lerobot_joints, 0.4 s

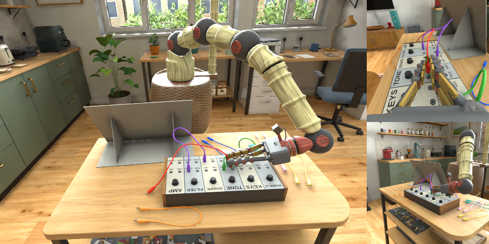R joints -34 72 17 45 -47 103 -34, 635 167 102, -12 -94 -32, -99 13 0, 10. Torso joints 246. Base. Camera 1210 -8 576, -88 1 -48, 3 100 -4
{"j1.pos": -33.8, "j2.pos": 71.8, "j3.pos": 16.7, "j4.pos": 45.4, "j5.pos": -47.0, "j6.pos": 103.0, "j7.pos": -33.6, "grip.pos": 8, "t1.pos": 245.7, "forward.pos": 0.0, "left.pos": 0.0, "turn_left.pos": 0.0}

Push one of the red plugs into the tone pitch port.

{"j1.pos": -33.7, "j2.pos": 71.6, "j3.pos": 16.8, "j4.pos": 45.6, "j5.pos": -46.8, "j6.pos": 102.2, "j7.pos": -33.5, "grip.pos": 5, "t1.pos": 245.4, "forward.pos": 0.0, "left.pos": 0.1, "turn_left.pos": 0.0}
